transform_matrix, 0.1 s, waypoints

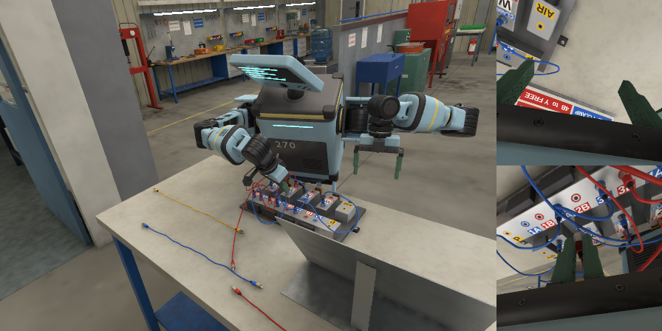R 453 55 151, -42 26 -87, -53 -85 0, 11. L 372 336 207, 19 1 -98, 0 100 1, 110. Base. Camera 1268 338 686, -80 -40 -45, -41 91 -10
right matrix: 0.737 -0.526 -0.424 0.453 -0.457 -0.850 0.260 0.055 -0.497 0.002 -0.868 0.151; gripper: 0.011
left matrix: -0.981 0.000 0.194 0.372 0.001 1.000 0.005 0.336 -0.194 0.005 -0.981 0.207; gripper: 0.110
base: 0.000 0.000 0.000

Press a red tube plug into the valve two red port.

right matrix: 0.739 -0.526 -0.420 0.452 -0.457 -0.850 0.262 0.054 -0.495 -0.002 -0.869 0.110; gripper: 0.000
left matrix: -0.984 -0.003 0.179 0.371 -0.002 1.000 0.006 0.335 -0.180 0.006 -0.984 0.208
base: 0.001 -0.001 0.001
